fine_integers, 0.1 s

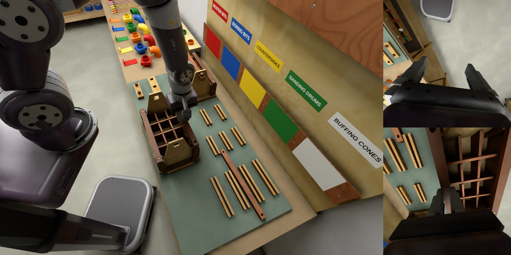R 264 -428 137, 0 0 -100, -51 86 0, 19. L 375 173 301, 0 0 -100, 0 100 0, 94. Base. Camera -134 -513 679, 55 7 -83, 13 -99 0
26449,-42818,13667,-8266,30279,-33,1881,37548,17280,30060,-3,-31403,-17,9400,0,0,0

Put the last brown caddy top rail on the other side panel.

26440,-42738,13068,-8266,30277,-35,871,37539,17268,30065,-3,-31413,-3,9400,8,-6,3
